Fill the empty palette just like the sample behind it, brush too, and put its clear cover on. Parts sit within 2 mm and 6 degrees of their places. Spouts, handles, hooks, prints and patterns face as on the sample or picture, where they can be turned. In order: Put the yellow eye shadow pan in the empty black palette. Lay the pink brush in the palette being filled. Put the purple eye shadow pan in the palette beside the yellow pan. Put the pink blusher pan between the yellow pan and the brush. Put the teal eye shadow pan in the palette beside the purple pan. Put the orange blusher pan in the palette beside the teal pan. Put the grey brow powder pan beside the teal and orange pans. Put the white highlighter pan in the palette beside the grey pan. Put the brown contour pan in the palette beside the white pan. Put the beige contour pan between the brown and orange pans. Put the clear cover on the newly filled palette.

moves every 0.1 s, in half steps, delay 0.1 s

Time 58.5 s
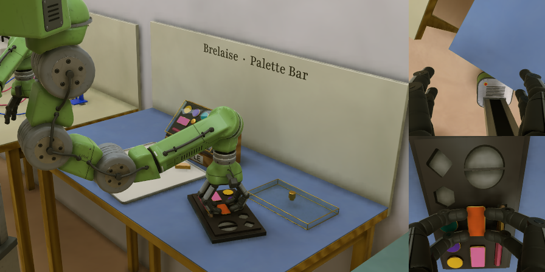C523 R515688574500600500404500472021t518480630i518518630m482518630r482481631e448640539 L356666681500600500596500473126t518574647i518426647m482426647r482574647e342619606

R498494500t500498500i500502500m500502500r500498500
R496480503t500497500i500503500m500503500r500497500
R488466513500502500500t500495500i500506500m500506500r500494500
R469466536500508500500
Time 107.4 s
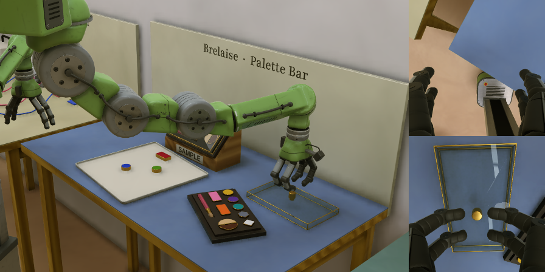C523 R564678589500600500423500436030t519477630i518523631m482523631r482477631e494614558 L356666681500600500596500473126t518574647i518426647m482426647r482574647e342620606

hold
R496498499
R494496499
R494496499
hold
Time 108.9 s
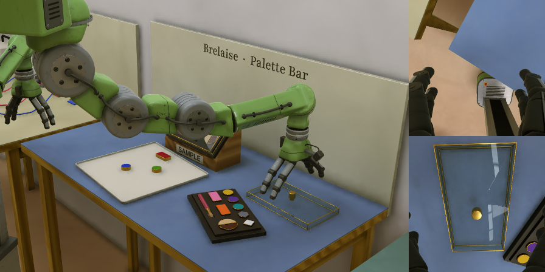C523 R564678590500600500423500436126t519401628i518601630m482601630r482399630e493614558 L356666681500600500596500473126t518574647i518426647m482426647r482574647e342620606

R496500499t500503502i500497501m500497501r500503501
R496514497t500508507i500490505m500490505r500510505
R496528497t500513511i500487508m500487508r500513508
R498536498t500511509i500487508m500487508r500512507
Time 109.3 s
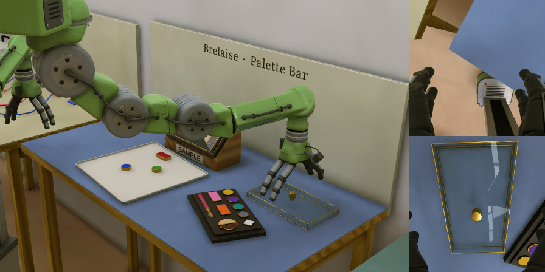C523 R564680589500600500423500436126t519405632i518595633m482595633r482404633e493615558 L356666681500600500596500473126t518574647i518426647m482426647r482574647e342620606

R498536498t500510508i500489508m500489508r500512508
R496530497t500503502i500494504m500494504r500506503
R496520497i500499501m500499501r500501501
R496508499t500500499i500499501m500498501r500500501
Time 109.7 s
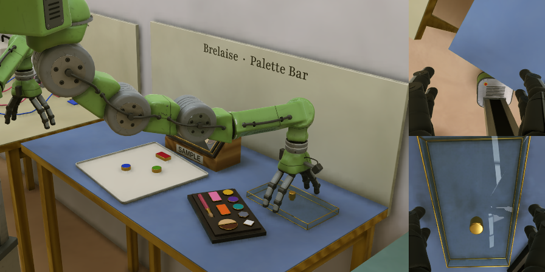C523 R564688589500600500423500436126t519415640i518584640m482585640r482416640e494616558 L356666681500600500596500473126t518574647i518426647m482426647r482574647e342620606

Rt500505502i500491504m500491504r500508504
Rt500501501i500498501m500498501r500502501
Rt500501501i500496502m500497502r500505502
Rt500498500i500501500m500502500r500499500
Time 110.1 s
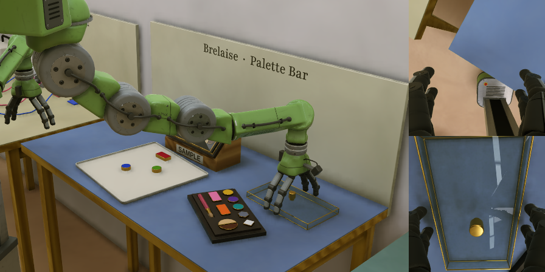C523 R564688590500600500423500436126t519417641i518581642m482581642r482418642e494616558 L356666681500600500596500473126t518574647i518426647m482426647r482574647e342620606

R498498498t500505503i500495503m500495503r500506504
R498500498t500511506i500491504m500490504r500509505
Rt500513505i500490504m500488504r500511504
Rt500510503i500491502m500491502r500511502
Rt500506501i500495501m500497501r500504501
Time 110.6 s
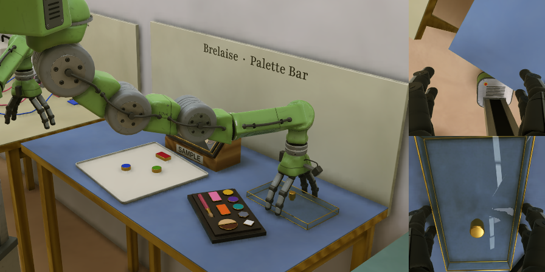C523 R564689590500600500423500436126t519426646i518574646m482573646r482426646e494616558 L356666681500600500596500473126t518574647i518426647m482426647r482574647e342620606

R496494499t500496499i500492503m500491503r500507503
R496476499t500503502i500481506m500480506r500517506
R490458497t500511504i500471506m500470506r500529506
R467448488500508500500t500515504i500474505m500473505r500532506
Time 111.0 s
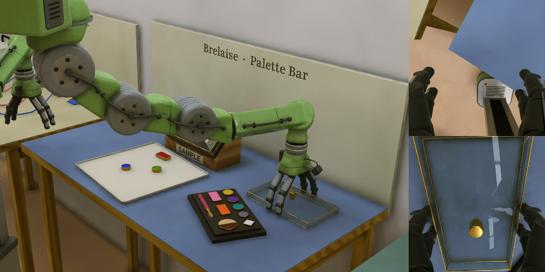C523 R564687590500600500423500436126t519425645i518570647m482570647r482426646e494616558 L356666681500600500596500473126t518574647i518426647m482426647r482574647e342620606

R438454480500516500500i500476504m500475504r500533506
R413468472500522500500r500532506
R399482468500524500500
R392492465500526502500
